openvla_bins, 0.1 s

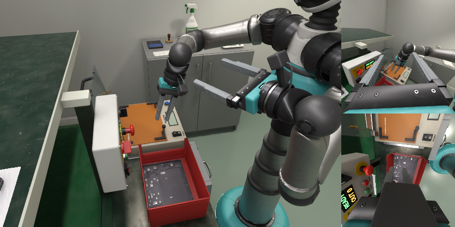R -28 11 832, -25 82 51, 94 9 32, 24. L 96 -90 544, -62 -41 66, 74 -59 33, 80. Camera 745, 0 -80 -60

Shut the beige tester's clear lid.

116 114 133 125 123 135 76 128 128 128 128 128 128 255
